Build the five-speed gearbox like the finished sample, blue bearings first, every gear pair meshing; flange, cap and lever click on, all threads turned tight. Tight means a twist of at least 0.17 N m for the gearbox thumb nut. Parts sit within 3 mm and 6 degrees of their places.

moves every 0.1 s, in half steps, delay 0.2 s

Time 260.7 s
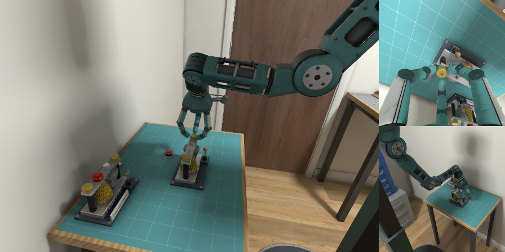C528 R501588403494600502487501401029t500477652i520511652m481511652e564527366

R500500500508394499500
R501500502506398500500
R501500502506410498500
R501500502504446500500
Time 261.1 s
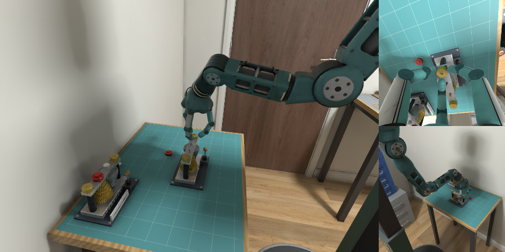C528 R501588403494600503561506421029t500477652i520511652m481511652e576532364

hold
R500502500500498500500
hold
hold
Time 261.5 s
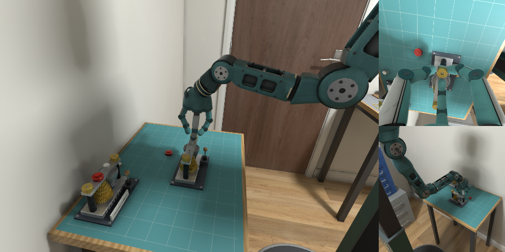C528 R501588403493600503583507445029t500477652i520511652m481511652e580533364

hold
hold
R502500499
R504500498
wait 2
